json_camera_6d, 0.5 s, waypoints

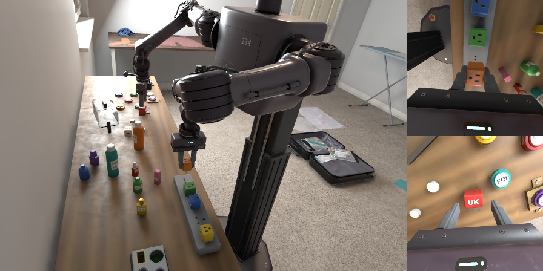R -326 -181 1390, -11 84 53, 2 -53 85, 64. L -61 101 914, -10 85 52, -95 8 -32, 31. Base. Camera 1480, 11 -85 -52
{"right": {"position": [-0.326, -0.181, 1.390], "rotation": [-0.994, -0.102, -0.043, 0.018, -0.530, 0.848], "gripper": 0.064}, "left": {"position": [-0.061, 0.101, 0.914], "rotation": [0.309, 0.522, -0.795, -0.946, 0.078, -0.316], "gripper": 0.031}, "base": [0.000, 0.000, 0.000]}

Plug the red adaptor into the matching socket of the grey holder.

{"right": {"position": [-0.329, -0.170, 1.394], "rotation": [-0.994, -0.103, -0.044, 0.017, -0.530, 0.848], "gripper": 0.064}, "left": {"position": [-0.062, 0.113, 0.923], "rotation": [0.308, 0.527, -0.792, -0.945, 0.074, -0.318], "gripper": 0.000}, "base": [0.000, 0.000, 0.000]}
